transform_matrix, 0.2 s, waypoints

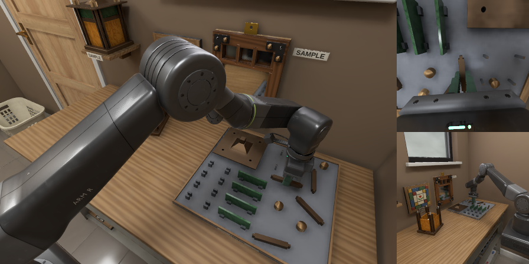R 659 -384 43, 0 0 -100, 100 9 0, 12. Base. Camera 186 -351 596, 64 40 -66, 51 -86 -3
matrix: -0.091 0.996 0.002 0.659 0.996 0.091 0.003 -0.384 0.003 0.002 -1.000 0.043; gripper: 0.012
base: 0.000 0.000 0.000

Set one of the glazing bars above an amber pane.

matrix: -0.099 0.995 0.003 0.674 0.995 0.099 0.001 -0.289 0.001 0.003 -1.000 0.094; gripper: 0.000
